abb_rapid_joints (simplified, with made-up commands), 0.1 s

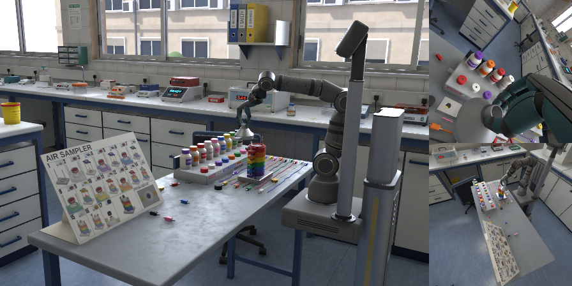R joints -11 -18 12 101 -21 69 44, 392 104 278, -1 0 -100, 96 -29 -1, 17, tips 13 23 104, 17 52 105, 3 52 105. Torso joints 437. Base. Camera -364 1621 606, 50 -84 -24, -86 -51 1
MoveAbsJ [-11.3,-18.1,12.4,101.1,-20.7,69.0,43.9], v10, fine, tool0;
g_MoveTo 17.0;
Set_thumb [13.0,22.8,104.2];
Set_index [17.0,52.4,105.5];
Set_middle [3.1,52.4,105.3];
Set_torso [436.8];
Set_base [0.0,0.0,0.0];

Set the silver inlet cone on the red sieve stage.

MoveAbsJ [-8.8,-20.2,2.0,103.0,-17.5,65.1,30.9], v500, fine, tool0;
g_MoveTo 2.1;
Set_thumb [14.7,42.7,97.5];
Set_index [16.9,38.9,100.5];
Set_middle [3.6,45.3,102.3];
Set_base [0.0,-0.2,0.0];
